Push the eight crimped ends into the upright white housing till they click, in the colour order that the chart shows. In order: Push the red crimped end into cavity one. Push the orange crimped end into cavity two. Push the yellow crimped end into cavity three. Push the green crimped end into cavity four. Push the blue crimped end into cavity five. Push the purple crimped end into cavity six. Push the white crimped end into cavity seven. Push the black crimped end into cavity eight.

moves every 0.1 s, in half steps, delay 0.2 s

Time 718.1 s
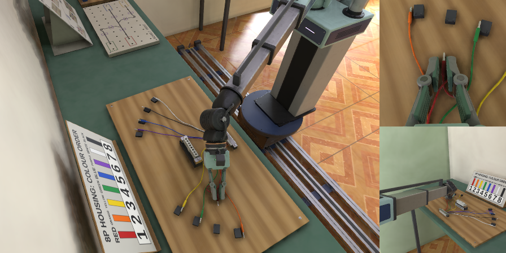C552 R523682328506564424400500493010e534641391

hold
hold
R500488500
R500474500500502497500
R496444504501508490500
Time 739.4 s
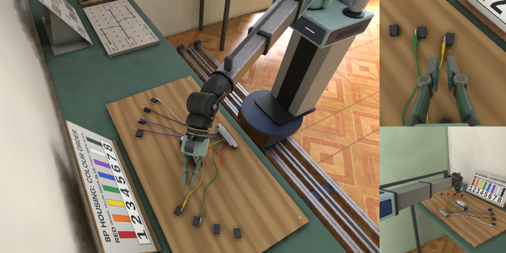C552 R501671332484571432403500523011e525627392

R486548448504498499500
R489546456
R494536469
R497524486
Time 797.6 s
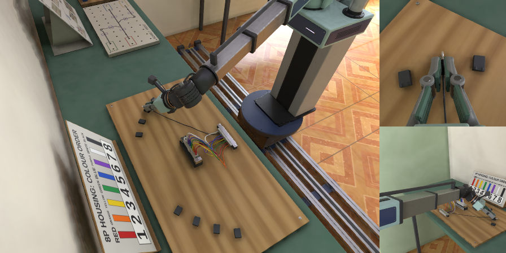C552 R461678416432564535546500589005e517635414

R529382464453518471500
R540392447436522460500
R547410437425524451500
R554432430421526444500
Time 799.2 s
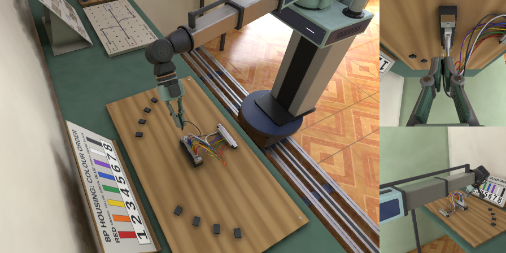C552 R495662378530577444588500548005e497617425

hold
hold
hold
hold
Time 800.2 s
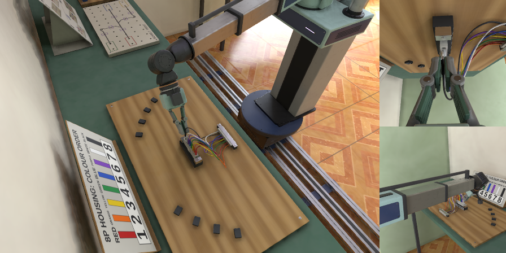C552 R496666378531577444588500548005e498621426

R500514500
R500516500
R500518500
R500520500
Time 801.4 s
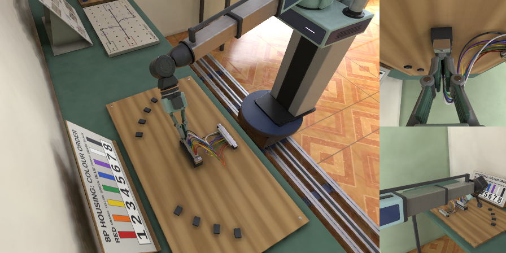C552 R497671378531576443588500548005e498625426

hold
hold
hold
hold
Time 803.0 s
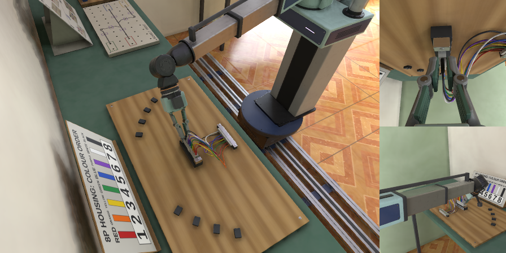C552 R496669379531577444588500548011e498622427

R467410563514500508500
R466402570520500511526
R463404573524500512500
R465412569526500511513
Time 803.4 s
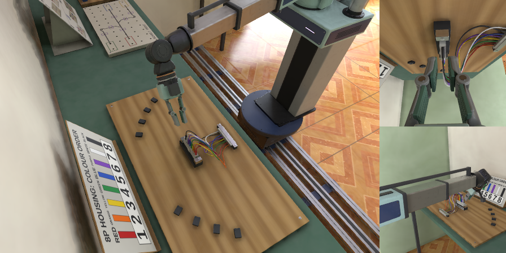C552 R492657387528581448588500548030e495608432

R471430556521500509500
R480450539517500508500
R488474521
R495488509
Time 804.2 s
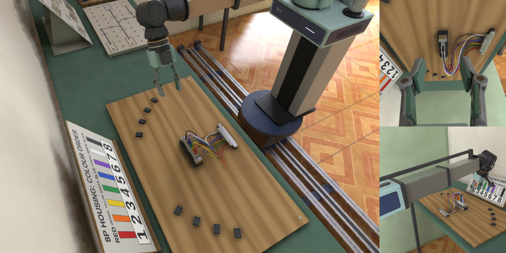C552 R485641399521590462588500548050e493591436

hold
hold
hold
hold
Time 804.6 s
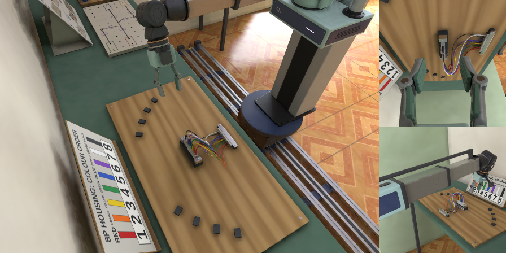C552 R485641400521590462588500548050e493591436

hold
hold
hold
hold
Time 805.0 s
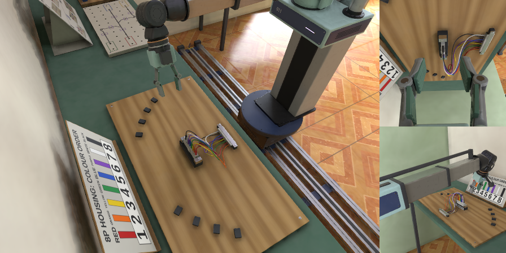C552 R485641399521590462588500548050e493591436

done
